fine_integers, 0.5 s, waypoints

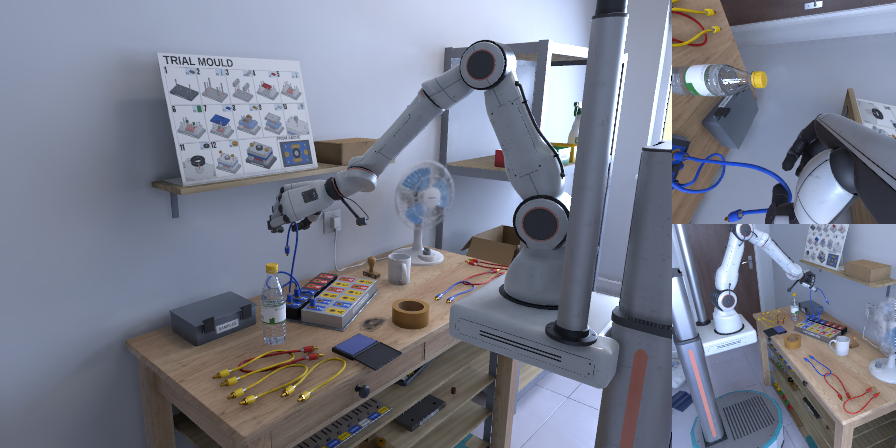R 739 157 265, 75 -18 -64, 27 96 5, 12, tips 25 41 155, 25 87 157, 9 61 106, -14 57 94, -30 55 85. Base. Camera -311 1085 641, 65 -71 -25, -74 -67 0
73901,15722,26466,3363,22356,-895,1194,2502,4113,15518,2492,8725,15685,922,6148,10570,-1405,5683,9384,-3021,5548,8467,0,0,0

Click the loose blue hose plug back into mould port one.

73861,15724,26511,3357,22359,-906,26,2386,4949,15422,2562,7851,15633,917,6156,10587,-1412,5728,9347,-2974,5556,8392,3,-8,-1
